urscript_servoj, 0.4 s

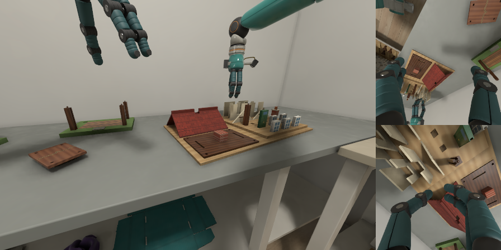R joints 63 117 -50 86 114 -80 -134, 406 -601 145, 0 0 -100, -61 79 0, 22, tips 0 -20 146, 12 19 147, -12 19 146. L joints 142 29 -84 85 -65 73 95, 438 -162 239, 5 -25 -97, 99 17 1, 126, tips 0 75 145, 12 -74 147, -12 -74 147. Torso joints 376. Base. Head -46 18. Camera 157 -69 183, 66 -68 -31, -72 -70 0
servoj([1.0957, 2.0414, -0.8719, 1.5078, 1.9935, -1.3880, -2.3463]) # right
rq_move(211) # right
set_thumb([0.000, -0.020, 0.146]) # right
set_index([0.012, 0.019, 0.147]) # right
set_middle([-0.012, 0.019, 0.146]) # right
servoj([2.4773, 0.5062, -1.4620, 1.4767, -1.1396, 1.2775, 1.6534]) # left
rq_move(0) # left
set_thumb([0.000, 0.075, 0.145]) # left
set_index([0.012, -0.074, 0.147]) # left
set_middle([-0.012, -0.074, 0.147]) # left
set_torso([0.376])
set_base([0.000, 0.000, 0.0000])
set_head([-0.8001, 0.3141])

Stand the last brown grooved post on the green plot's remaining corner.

servoj([1.0957, 2.0405, -0.8700, 1.5087, 1.9903, -1.3914, -2.3442]) # right
rq_move(212) # right
set_thumb([0.000, -0.021, 0.146]) # right
set_index([0.012, 0.019, 0.146]) # right
servoj([2.4773, 0.5084, -1.4615, 1.4803, -1.1404, 1.2754, 1.6552]) # left
set_base([-0.012, -0.006, -0.0335])
